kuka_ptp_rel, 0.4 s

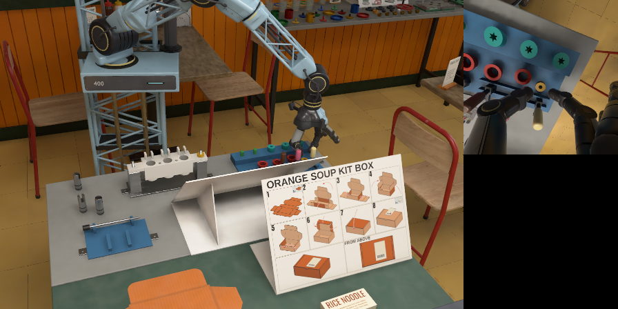R joints -47 55 26 86 -30 46 -36, 394 681 855, -1 0 -100, -50 87 1, 28, tips 0 -27 176, 30 125 157, 0 25 178, -30 125 157. Torso joints 526. Base. Camera 1815 248 1786, -83 10 -55, 9 99 3

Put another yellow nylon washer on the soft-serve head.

PTP_REL {A1 -0.08, A2 0.65, A3 -0.24, A4 -0.31, A5 -0.20, A6 -0.36, A7 -0.04}
GRIP(28.4)
